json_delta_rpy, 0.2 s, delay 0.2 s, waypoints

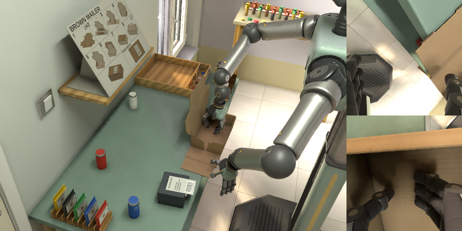R 478 -45 823, 10 0 -99, -99 4 -10, 31, tips 0 -25 145, 23 23 147, 0 24 147, -23 23 147. L 360 261 816, 31 -29 -91, 65 -63 42, 126, tips 0 76 145, 23 -74 147, 0 -74 147, -23 -74 147. Base. Camera 241 1343 2023, 24 -74 -63, -94 -34 4

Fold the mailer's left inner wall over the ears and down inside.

{"right": {"position": {"x": -0.7, "y": 0.7, "z": -11.9}, "rotation": {"roll": 0.3, "pitch": -0.8, "yaw": -0.2}, "thumb": {"thumb_x": 0.0, "thumb_y": -0.3, "thumb_z": -0.5}, "index": {"index_x": 0.0, "index_y": 5.3, "index_z": 2.0}, "middle": {"middle_x": 0.0, "middle_y": 0.3, "middle_z": 2.0}, "ring": {"ring_x": 0.0, "ring_y": 8.1, "ring_z": 2.0}}, "left": {"position": {"x": -37.3, "y": 24.5, "z": -54.1}, "rotation": {"roll": -10.1, "pitch": -10.3, "yaw": 6.5}, "thumb": {"thumb_x": 0.0, "thumb_y": -0.7, "thumb_z": 0.2}}, "base": {"forward": -0.1, "left": 0.4, "turn_left": 0.0}}
